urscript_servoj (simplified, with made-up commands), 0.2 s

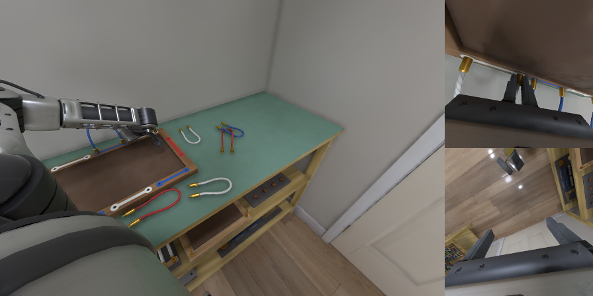R joints -2 134 6 132 -53 64 -109, 300 -290 1055, 0 0 -100, 56 83 0, 110. L joints 83 88 -111 95 -142 78 -64, 334 656 885, 0 74 -67, -100 0 0, 11. Torso joints 418. Base. Head 35 41. Camera 109 49 1298, 61 44 -66, 58 -81 0
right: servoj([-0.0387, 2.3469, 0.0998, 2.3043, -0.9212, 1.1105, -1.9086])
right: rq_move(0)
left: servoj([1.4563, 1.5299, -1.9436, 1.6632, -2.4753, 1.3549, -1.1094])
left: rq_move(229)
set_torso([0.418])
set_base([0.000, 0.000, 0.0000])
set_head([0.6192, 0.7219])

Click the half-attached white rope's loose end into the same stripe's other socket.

right: servoj([-0.0411, 2.3476, 0.1001, 2.3049, -0.9223, 1.1084, -1.9075])
left: servoj([1.4539, 1.5276, -1.9440, 1.6594, -2.4748, 1.3518, -1.1086])
left: rq_move(190)
set_base([0.000, 0.000, 0.0004])
